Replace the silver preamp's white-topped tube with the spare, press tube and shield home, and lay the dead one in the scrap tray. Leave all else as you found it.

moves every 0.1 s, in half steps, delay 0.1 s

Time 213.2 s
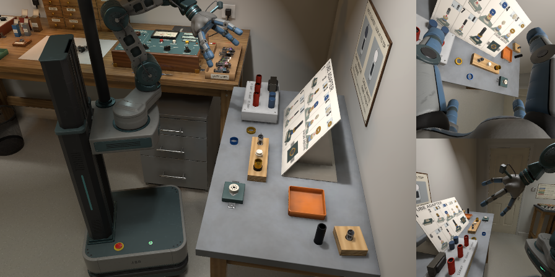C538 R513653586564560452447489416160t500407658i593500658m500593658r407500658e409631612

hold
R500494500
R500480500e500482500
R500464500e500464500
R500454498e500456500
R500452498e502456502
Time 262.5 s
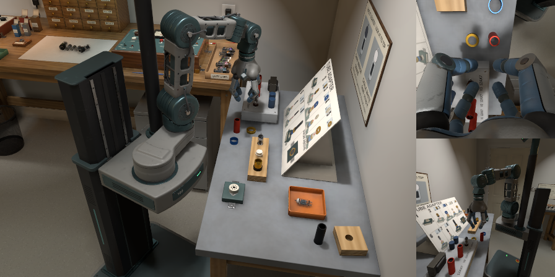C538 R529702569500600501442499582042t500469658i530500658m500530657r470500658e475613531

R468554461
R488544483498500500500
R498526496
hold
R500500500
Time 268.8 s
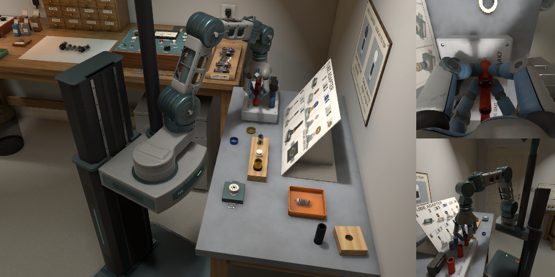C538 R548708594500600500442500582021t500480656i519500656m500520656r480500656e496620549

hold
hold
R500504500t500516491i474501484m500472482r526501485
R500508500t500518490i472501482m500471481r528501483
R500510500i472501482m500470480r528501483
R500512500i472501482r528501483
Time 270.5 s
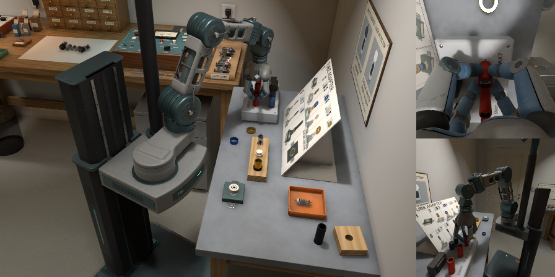C538 R548709594500600500442500582020t500480656i519500656m500519656r480500656e497620549

R498498500
R498500502t500514493i478500488m500478488r522500488
Rt500505498i492500497m500492497r508500497
Rt500499500i501500500m500501500r499500500
Rt500497500i503500500m500503500r497500500
Rt500495500i505500500m500505500r495500500
R500502500t500492500i509500500m500509500r492500500
Rt500491501i508500501m500508501
Rt500495501r495500501
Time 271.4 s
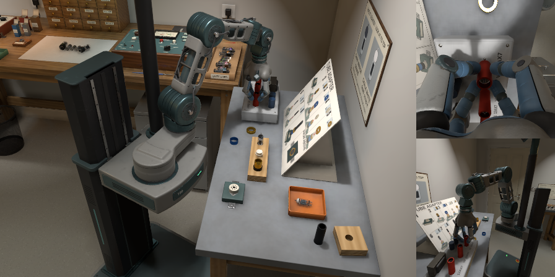C538 R548710594500600500442500582035t500473656i526500656m500526656r473500657e497620549

R500496498t500494501i508500501m500507501r493500501
R500478500t500494500i508500500m500508500r492500500
R500456500t500494500i507500500m500507500r493500500
R495430493502500498500e474486483
R485412484507500495500t500495500i506500500m500506500r494500500e457478469
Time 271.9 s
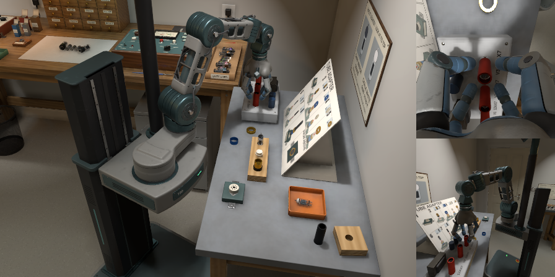C538 R548703594500600500442500582054t500463657i536500657m500536657r464500657e494618547

R469410467513500487500t500490500i511500500m500511500r489500500
R457420449520500482500
R450428443522500480500
R447436446522500480500
R460452460518500484500t500499500
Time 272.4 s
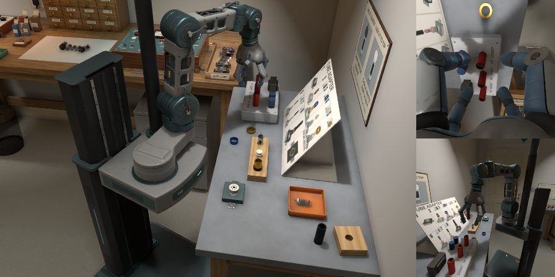C538 R537679582517597519442495581075t500453657i547500657m500547657r453500657e468613526

R475468471511500489500
R489486485
R496496496
hold
hold
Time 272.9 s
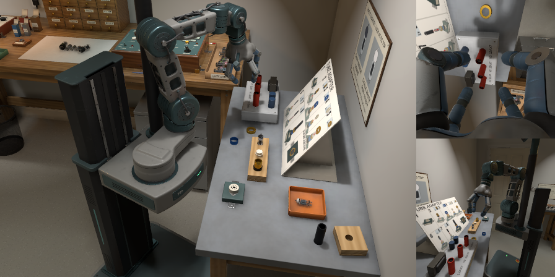C538 R533675578522595524442494581076t500453657i547500657m500547657r452500657e460614521

hold
hold
hold
hold
hold
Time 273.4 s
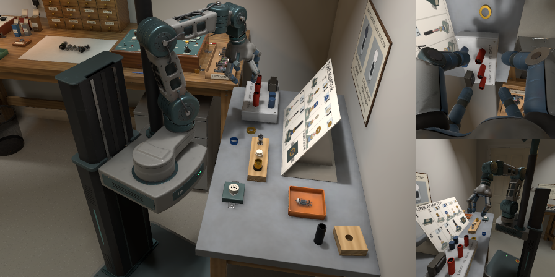C538 R533675578522595523441494581076t500453657i547500657m500547657r452500657e461614521

hold
hold
hold
hold
hold
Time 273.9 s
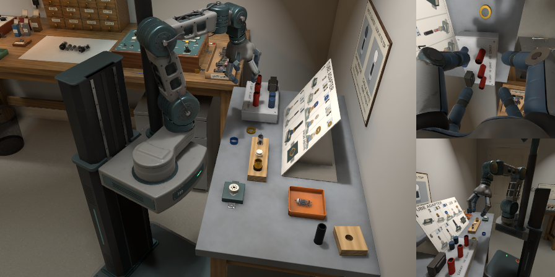C538 R533675578522595523441494581076t500453657i547500657m500547657r452500657e461614521

done
